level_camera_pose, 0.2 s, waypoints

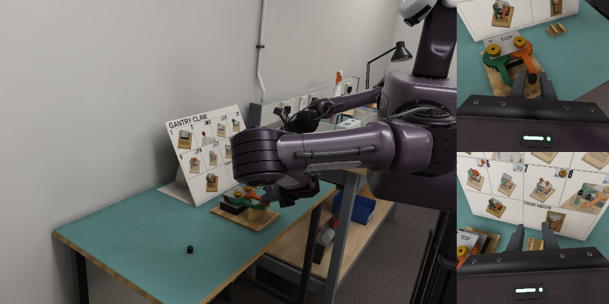R 137 455 1266, -73 64 23, 30 0 95, 31. L 161 521 1024, -33 61 72, 91 1 41, 25. Base. Camera 604, 2 35 94, 100 -6 0
R534614567427564523530500595031 L540630506467561572591501541025 B500500500

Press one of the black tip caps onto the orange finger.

L540630506467561572591501541030
